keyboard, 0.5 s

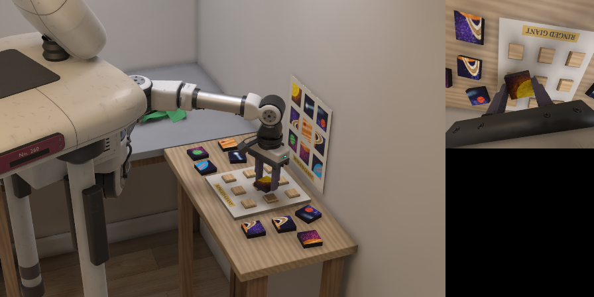R 142 1062 1606, -1 100 0, -69 -1 73, 47. Camera 1126, 1 51 86, 100 -2 0

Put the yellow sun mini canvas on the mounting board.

> d20 f7 w113 e16 x2
